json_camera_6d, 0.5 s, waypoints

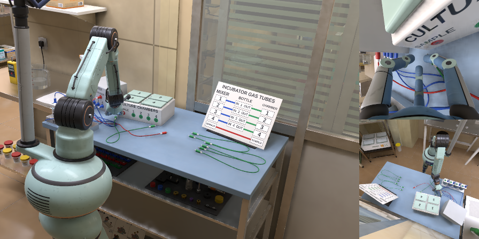R -372 -46 2088, -20 26 94, 9 96 -25, 22, tips 0 -19 147, 16 10 146, -16 9 147. Base. Camera 897, 5 -91 -42
{"arm": {"position": [-0.372, -0.046, 2.088], "rotation": [0.976, -0.035, 0.215, 0.089, 0.964, -0.250], "gripper": 0.022, "thumb": [0.000, -0.019, 0.147], "index": [0.016, 0.010, 0.146], "middle": [-0.016, 0.009, 0.147]}, "base": [0.000, 0.000, 0.000]}

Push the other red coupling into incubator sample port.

{"arm": {"position": [-0.362, -0.020, 2.094], "rotation": [0.976, -0.038, 0.214, 0.094, 0.962, -0.258], "gripper": 0.022, "thumb": [0.000, -0.019, 0.147], "index": [0.016, 0.010, 0.147], "middle": [-0.016, 0.009, 0.147]}, "base": [0.000, 0.000, 0.000]}
